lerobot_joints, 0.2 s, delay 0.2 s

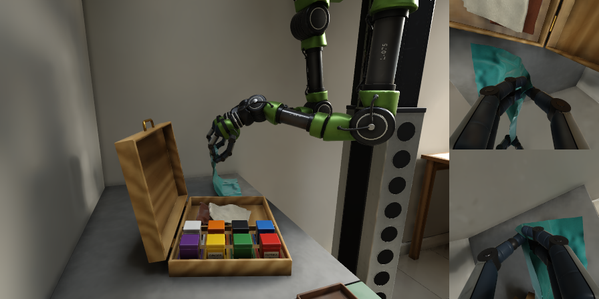R joints -12 -17 115 -43 -44 -152, 490 -248 176, 36 -36 -86, -92 4 -40, 0, tips 0 -5 146, 12 4 147, -12 3 147. L joints -39 -7 109 -37 -52 -124, 486 -27 176, 35 -19 -92, 94 8 34, 0, tips 0 5 146, 12 -4 147, -12 -4 147. Torso joints 757. Base. Camera 530 827 399, -8 -97 -22, -100 9 0
{"right_j1.pos": -12.1, "right_j2.pos": -17.1, "right_j3.pos": 115.2, "right_j4.pos": -43.2, "right_j5.pos": -44.1, "right_j6.pos": -152.2, "right_grip.pos": 0, "right_thumb_x.pos": 0.0, "right_thumb_y.pos": -5.1, "right_thumb_z.pos": 145.8, "right_index_x.pos": 11.5, "right_index_y.pos": 4.3, "right_index_z.pos": 146.9, "right_middle_x.pos": -11.5, "right_middle_y.pos": 2.9, "right_middle_z.pos": 147.4, "left_j1.pos": -39.0, "left_j2.pos": -6.8, "left_j3.pos": 109.0, "left_j4.pos": -37.2, "left_j5.pos": -51.9, "left_j6.pos": -123.7, "left_grip.pos": 0, "left_thumb_x.pos": 0.0, "left_thumb_y.pos": 4.7, "left_thumb_z.pos": 145.6, "left_index_x.pos": 11.5, "left_index_y.pos": -3.8, "left_index_z.pos": 146.6, "left_middle_x.pos": -11.5, "left_middle_y.pos": -4.1, "left_middle_z.pos": 146.7, "t1.pos": 757.3, "forward.pos": 0.0, "left.pos": 0.0, "turn_left.pos": 0.0}

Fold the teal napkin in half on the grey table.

{"right_j1.pos": -10.7, "right_j2.pos": -12.4, "right_j3.pos": 106.7, "right_j4.pos": -45.7, "right_j5.pos": -39.0, "right_j6.pos": -148.9, "right_grip.pos": 0, "right_thumb_x.pos": 0.0, "right_thumb_y.pos": 11.3, "right_thumb_z.pos": 136.9, "right_index_x.pos": 11.5, "right_index_y.pos": -8.1, "right_index_z.pos": 141.0, "right_middle_x.pos": -11.5, "right_middle_y.pos": -11.8, "right_middle_z.pos": 140.3, "left_j1.pos": -36.1, "left_j2.pos": -3.2, "left_j3.pos": 100.6, "left_j4.pos": -39.1, "left_j5.pos": -45.9, "left_j6.pos": -121.7, "left_grip.pos": 0, "left_thumb_x.pos": 0.0, "left_thumb_y.pos": -11.6, "left_thumb_z.pos": 136.4, "left_index_x.pos": 11.5, "left_index_y.pos": 9.3, "left_index_z.pos": 140.4, "left_middle_x.pos": -11.5, "left_middle_y.pos": 8.9, "left_middle_z.pos": 140.7, "t1.pos": 757.3, "forward.pos": 0.1, "left.pos": 0.0, "turn_left.pos": 0.0}
